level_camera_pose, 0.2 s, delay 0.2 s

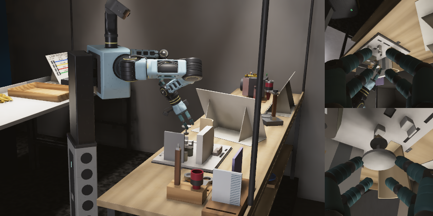R 150 626 2094, 51 86 4, -9 1 100, 44, tips 18 -30 131, 19 31 131, -19 18 129, -19 -17 129. L 46 508 2464, 17 81 -56, 96 0 28, 19, tips 19 17 131, 19 -18 131, -19 -17 131, -19 17 131. Base. Camera 743, 0 25 97, 100 -2 0
R537656774551586504491501600044t500500500i500500500m500500500r500500500 L512627866517581444596500528019t500500500i500500500m500500500r500500500 B500500500

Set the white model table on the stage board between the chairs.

R534674780548586515471500596029t500508498i500487497m500502500r500498500 Li500499500m500499500
